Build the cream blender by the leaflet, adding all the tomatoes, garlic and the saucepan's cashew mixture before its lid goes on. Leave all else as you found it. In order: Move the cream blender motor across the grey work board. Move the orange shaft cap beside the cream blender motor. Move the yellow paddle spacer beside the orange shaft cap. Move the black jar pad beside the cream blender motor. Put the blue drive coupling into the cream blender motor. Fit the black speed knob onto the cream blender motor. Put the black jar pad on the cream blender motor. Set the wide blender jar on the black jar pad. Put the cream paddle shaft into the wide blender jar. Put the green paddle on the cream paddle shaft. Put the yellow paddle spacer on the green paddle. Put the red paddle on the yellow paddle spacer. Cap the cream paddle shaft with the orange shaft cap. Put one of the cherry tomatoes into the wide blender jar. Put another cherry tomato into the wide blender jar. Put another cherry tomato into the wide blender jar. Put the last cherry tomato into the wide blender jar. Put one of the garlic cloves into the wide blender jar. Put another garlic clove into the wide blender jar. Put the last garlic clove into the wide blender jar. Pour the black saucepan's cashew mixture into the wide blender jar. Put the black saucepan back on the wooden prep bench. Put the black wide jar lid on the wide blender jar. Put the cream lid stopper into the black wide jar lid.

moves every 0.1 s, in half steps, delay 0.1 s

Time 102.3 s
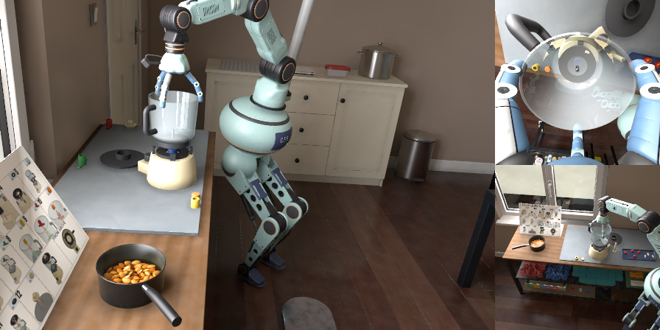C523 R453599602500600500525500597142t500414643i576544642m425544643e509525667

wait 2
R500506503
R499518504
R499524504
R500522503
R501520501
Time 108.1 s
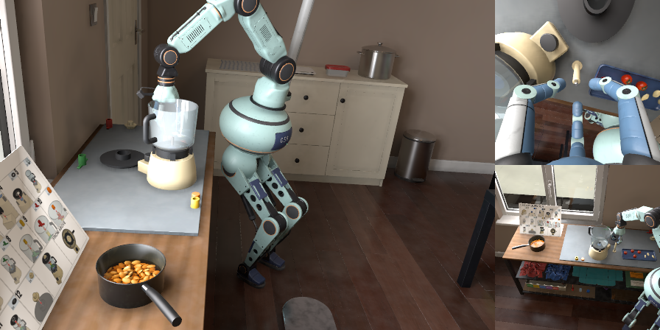C523 R441635639500600500517500599042t500471647i525515647m475515646e500522677

R501538499
R503542500t500506500i495497500m505497500
R501542501t500512500i490494500m510494500
R500540500t500512500i490494500m510494500
R500536500t500511500i489494500m511494500
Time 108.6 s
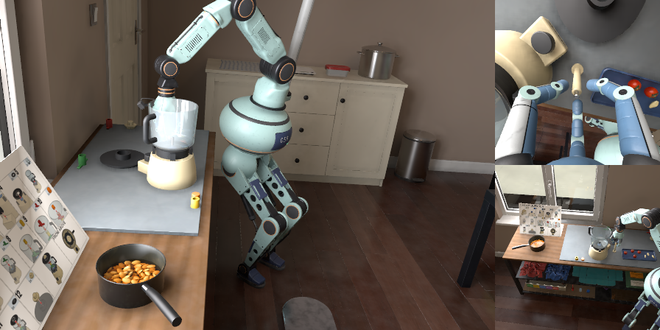C523 R441645639500600500517500599028t500479647i520511647m481511647e497526675

R500528500t500503499i495498498m504497498
R500514500t500504500i496498500m504498500
R500504500t500503498i496498498m504498498
Rt500508497i492495496m508495496
Rt500511494i487492492m513492492
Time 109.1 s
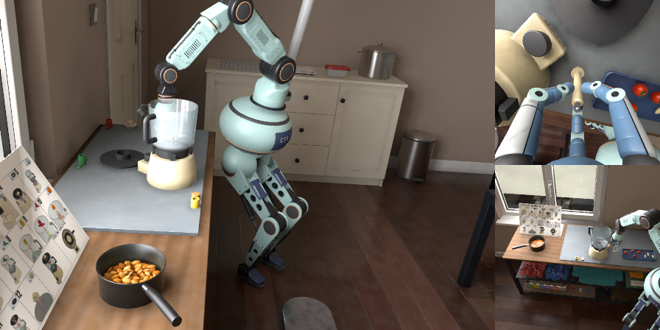C523 R441650639500600500517500599013t500486646i513508646m488507646e495529673

Rm512493493
Rt500510495
R500496500
R500482500
R500464500
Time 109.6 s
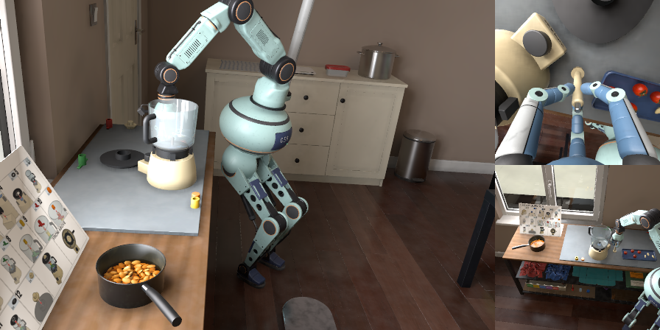C523 R441650639500600500517500599011t500487646i512507646m489507645e496529673

R500438500
R500416500
R500400500
R500392500
R500394500
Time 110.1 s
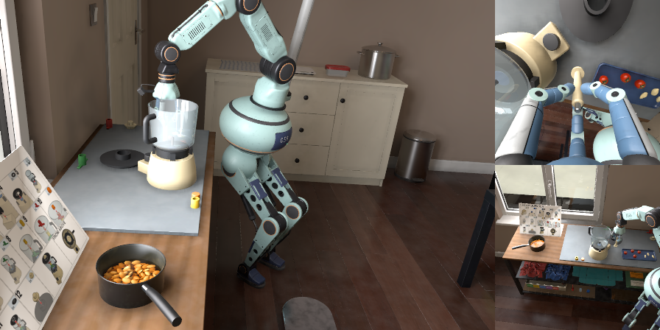C523 R441629639500600499517501599011t500487646i512507646m489507645e502521678

R499392499
R500394500
R501392499
R503394494500498500500
R504396487
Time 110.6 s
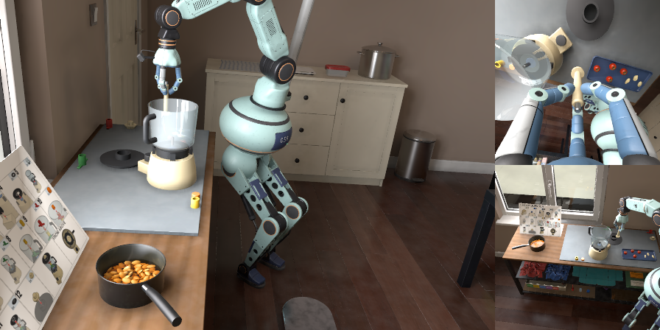C523 R441599638500600499517501599011t500487646i512507646m489507645e509512685

R508400474
R511406461i489491494
R519426441
R524450424
R529482410
